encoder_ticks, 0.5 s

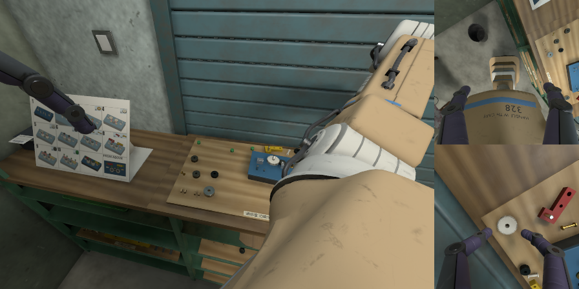R joints 20 114 -104 66 -10 46 -4, -25 -776 61, 0 0 -100, 15 99 0, 51, tips 0 -34 146, 0 33 146. L joints 166 -18 -131 64 -2 93 -40, 280 -46 437, 0 0 -100, 0 -100 0, 126, tips 0 75 146, 0 -74 147. Torso joints 514. Base. Head -54 40. Camera 67 -74 543, 44 -62 -65, -81 -58 0
2281,3343,868,2797,1937,2572,2000,51,0,-34,146,0,33,146,3935,1838,562,2773,2030,3101,1597,126,0,75,146,0,-74,147,514,0,0,2048,1430,2505

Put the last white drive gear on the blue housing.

2325,3289,817,2771,1954,2543,2012,45,0,-29,146,0,28,146,3935,1839,562,2773,2030,3101,1596,126,0,75,146,0,-74,147,514,0,0,2048,1431,2505
